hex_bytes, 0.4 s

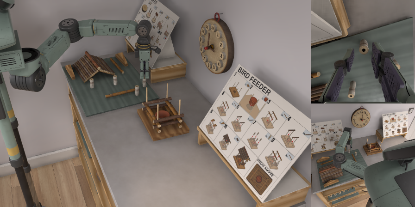R -53 895 1561, -1 100 0, 13 0 -99, 35. Base. Camera 982, 0 57 82, 100 -1 0

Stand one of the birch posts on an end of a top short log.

8007FF8CB7FB81C802B61800800800
